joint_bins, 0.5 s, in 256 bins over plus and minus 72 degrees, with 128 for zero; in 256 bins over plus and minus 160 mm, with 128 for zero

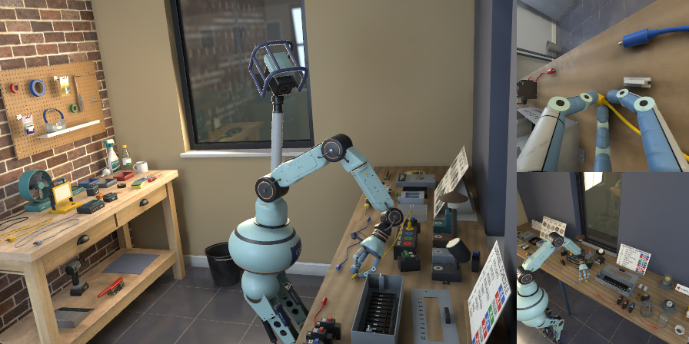R joints 13 47 94 -43 65 -32, 389 -266 18, -47 -55 -69, 46 51 -72, 16, tips 0 -16 147, 14 7 147, -14 8 146. Torso joints 289. Base. Camera 695 -1974 908, -35 90 -26, 94 34 -10

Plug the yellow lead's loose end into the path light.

128 128 128 128 128 128 0 128 128 128 115 121 121 145 118 117 128 128 128 128
